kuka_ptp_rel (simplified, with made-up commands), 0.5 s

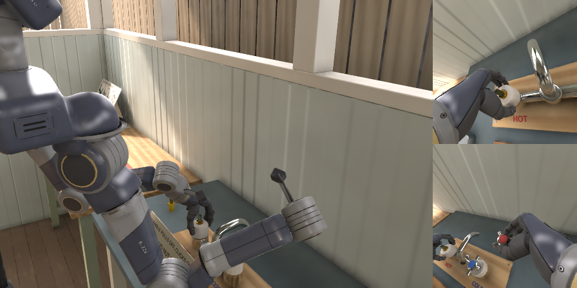R joints 53 30 -9 88 60 -97 -2, 481 -348 220, 8 71 -70, 99 -11 0, 12, tips 15 28 124, 15 64 125, 6 45 62, -10 43 55, -22 42 51. L joints -12 27 -44 85 -14 -88 62, 469 -49 83, 0 0 -100, -99 -14 0, 51, tips 17 -14 125, 25 -80 125, 6 -80 125, -10 -43 56, -22 -42 51. Torso joints 710. Base. Camera -198 -841 740, 64 69 -35, 73 -68 0

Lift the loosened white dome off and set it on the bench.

R: PTP_REL {A1 0.03, A2 0.06, A3 0.02, A4 -0.34, A5 0.02, A6 0.08, A7 -0.22}
R: GRIP(0.2)
L: PTP_REL {A1 19.83, A2 -0.83, A3 -4.34, A4 2.39, A5 37.12, A6 18.00, A7 -65.25}
L: GRIP(57.5)
L: SET_thumb({thumb_x -1.3, thumb_y 3.0, thumb_z 0.0})
L: SET_index({index_x -1.0, index_y -1.1, index_z 0.0})
L: SET_middle({middle_x 0.0, middle_y -1.9, middle_z -0.1})
L: SET_ring({ring_x 0.3, ring_y 1.9, ring_z 7.4})
L: SET_little({little_x -0.1, little_y 1.5, little_z 5.5})
